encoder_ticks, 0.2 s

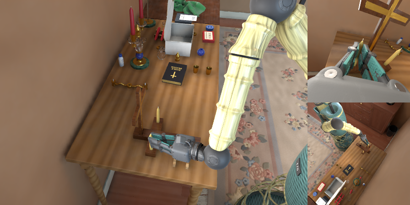R joints 136 -3 44 125 44 81 148, 705 77 94, 96 -11 -25, -11 -99 -1, 11. Torso joints 421. Camera 539 538 818, 24 -65 -73, -94 -34 -1
3593,2017,2544,3473,2551,2971,3733,11,421

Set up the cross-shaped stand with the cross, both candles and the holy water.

3584,2013,2541,3472,2546,2976,3739,8,422
